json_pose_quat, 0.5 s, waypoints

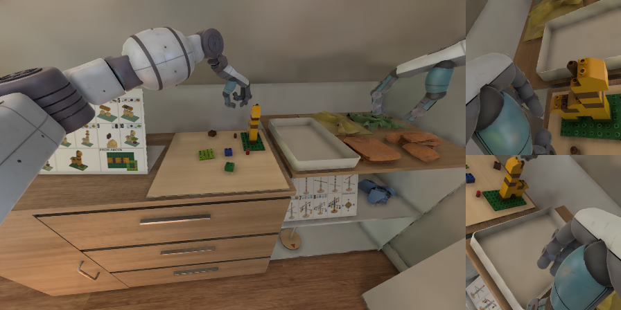R 758 -332 1091, 0 0 -100, 71 70 0, 45, tips 21 25 153, 30 90 154, 6 90 154. L 928 136 1013, -2 3 -100, -70 72 3, 9, tips 24 -37 134, 26 -79 135, 9 -54 92. Base. Camera 262 18 1249, 79 16 -59, 20 -98 0
{"right": {"position": [0.758, -0.332, 1.091], "rotation": [0.001, -0.385, -0.923, 0.001], "gripper": 0.045, "thumb": [0.021, 0.025, 0.153], "index": [0.030, 0.090, 0.154], "middle": [0.006, 0.090, 0.154]}, "left": {"position": [0.928, 0.136, 1.013], "rotation": [0.006, 0.377, -0.926, -0.016], "gripper": 0.009, "thumb": [0.024, -0.037, 0.134], "index": [0.026, -0.079, 0.135], "middle": [0.009, -0.054, 0.092]}, "base": [0.000, 0.000, 0.000]}

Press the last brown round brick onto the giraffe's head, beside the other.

{"right": {"index": [0.030, 0.091, 0.154]}, "left": {"position": [0.934, 0.161, 0.904], "rotation": [0.002, 0.607, -0.795, -0.005]}}
